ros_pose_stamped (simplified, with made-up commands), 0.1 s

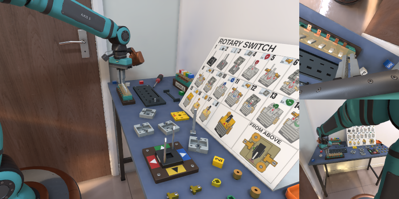R 510 368 836, -1 0 -100, -74 68 1, 7. Camera 488 -516 1119, 17 90 -40, 98 -19 0
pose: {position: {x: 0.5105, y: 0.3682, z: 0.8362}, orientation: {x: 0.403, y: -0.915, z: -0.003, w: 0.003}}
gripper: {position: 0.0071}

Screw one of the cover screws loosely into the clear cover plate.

pose: {position: {x: 0.5107, y: 0.3684, z: 0.8330}, orientation: {x: 0.109, y: -0.994, z: 0.001, w: 0.002}}
gripper: {position: 0.0004}
